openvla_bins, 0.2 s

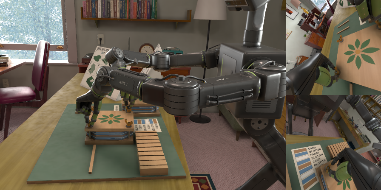R -62 38 1141, -8 96 27, 63 25 -73, 7, tips 15 31 125, 15 62 125, 6 44 75, -10 40 66, -21 39 59. L -204 100 995, -17 97 18, 65 25 -72, 8, tips 15 -30 124, 15 -63 125, 7 -43 74, -9 -40 66, -21 -39 60. Base. Camera 508, 2 -95 -31

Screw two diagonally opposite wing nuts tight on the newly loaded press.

128 128 128 126 44 102 17 128 128 128 128 128 128 128 128 128 128 128 128 128 128 128 128 128 128 128 128 128 15 128 128 128 128 128 128 128 128 128 128 128 128 128 128 128 128 128 128
